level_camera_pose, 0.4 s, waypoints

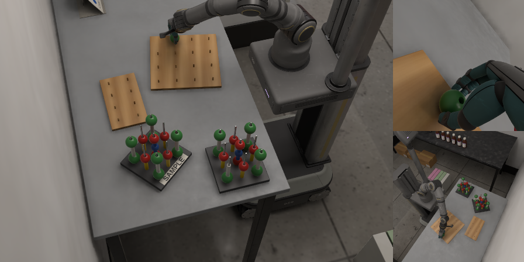R -71 1449 1355, 0 100 0, -27 0 96, 33, tips 13 15 105, 18 61 105, 3 61 105. Base. Camera 1484, 1 84 54, 100 -1 0
R482862589500600500473500596033t500500500i500500500m500500500 B500500500

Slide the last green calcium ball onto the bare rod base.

R482855584500600500473500596016t501515497i499491498m501494498 B501500500
